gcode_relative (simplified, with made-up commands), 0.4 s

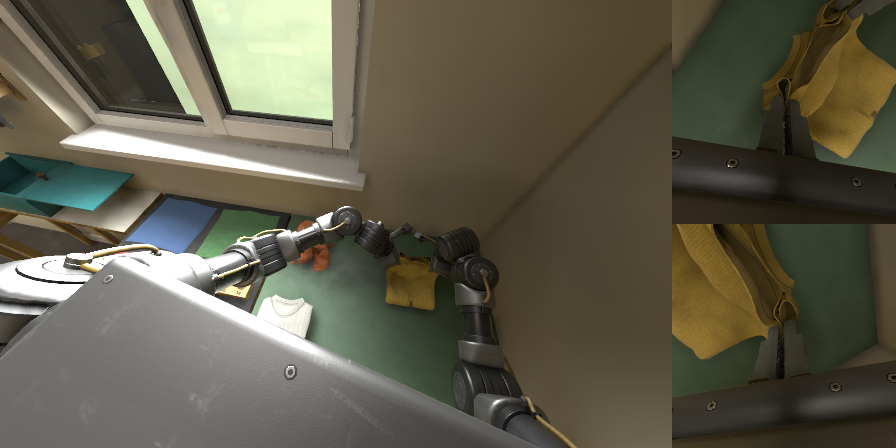R 561 -145 116, 28 -3 -96, 96 -1 28, 4. L 535 -20 119, 38 -40 -84, -83 -54 -12, 4. Base. Head 22 53. Camera 120 28 786, 56 23 -80, 37 -93 0

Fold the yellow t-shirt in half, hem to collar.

T1 G91 G1 X-18.7 Y-4.1 Z11.0 A-0.3 B-3.0 C0.0 S5.0
T2 G91 G1 X-18.1 Y-2.8 Z11.2 A-0.3 B-1.0 C0.4 S6.0
